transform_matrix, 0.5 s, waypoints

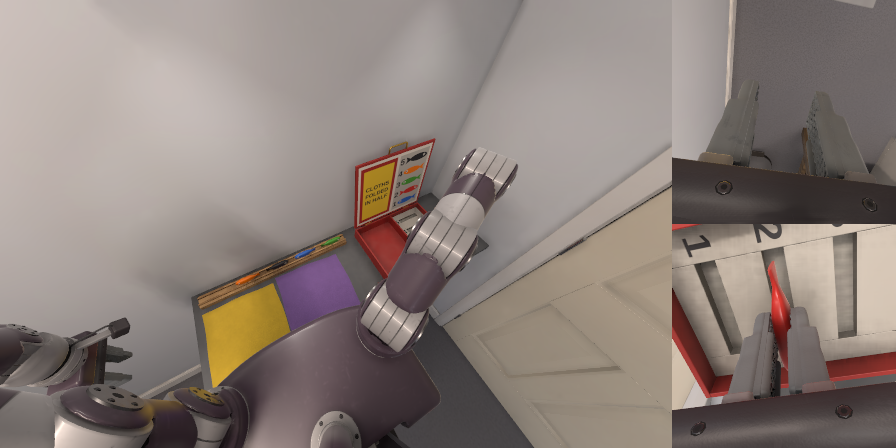R 234 -601 74, 0 0 -100, 100 0 0, 13. L 260 358 219, -1 -1 -100, -100 0 1, 38. Base. Camera 6 -37 796, 53 -28 -80, -47 -88 0
right matrix: 0.002 1.000 -0.003 0.234 1.000 -0.002 -0.001 -0.601 -0.001 -0.003 -1.000 0.074; gripper: 0.013
left matrix: 0.000 -1.000 -0.007 0.260 -1.000 0.000 -0.005 0.358 0.005 0.007 -1.000 0.219; gripper: 0.038
base: 0.000 0.000 0.000

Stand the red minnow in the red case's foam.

right matrix: 0.001 1.000 -0.003 0.234 1.000 -0.001 -0.002 -0.599 -0.002 -0.003 -1.000 0.074; gripper: 0.008
left matrix: 0.000 -1.000 -0.008 0.260 -1.000 0.000 -0.007 0.358 0.007 0.008 -1.000 0.218
